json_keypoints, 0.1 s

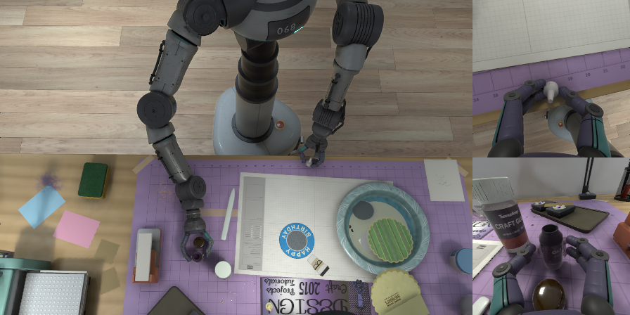R 470 -423 30, 93 -32 -19, -33 -94 1, 35, tips 0 -24 96, 8 22 97, -8 22 96. L 375 -38 14, 32 -30 -90, -69 -72 0, 14, tips 0 14 95, 8 -12 97, -8 -11 96. Camera 580 -367 979, -30 15 -94, 45 90 0
{"right": {"points": [358.8, -384.2, 52.0, 479.2, -397.1, 29.5, 461.3, -448.8, 30.1], "thumb": [0.0, -23.7, 95.9], "index": [7.6, 22.2, 96.8], "middle": [-7.6, 22.3, 96.4]}, "left": {"points": [336.8, -2.1, 122.3, 362.9, -50.7, 14.4, 386.6, -26.1, 14.4], "thumb": [0.0, 14.0, 94.8], "index": [7.6, -11.6, 96.7], "middle": [-7.6, -11.3, 96.4]}}

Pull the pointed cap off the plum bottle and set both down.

{"right": {"points": [358.7, -384.3, 52.2, 478.9, -397.5, 29.8, 461.4, -448.4, 30.4], "thumb": [0.0, -22.6, 95.9], "index": [7.6, 22.6, 96.7], "middle": [-7.6, 23.1, 96.4]}, "left": {"points": [336.6, -2.1, 122.4, 357.0, -56.6, 14.5, 391.9, -20.4, 14.6], "thumb": [0.0, 20.6, 95.6], "index": [7.6, -20.2, 96.5], "middle": [-7.6, -19.8, 96.2]}}
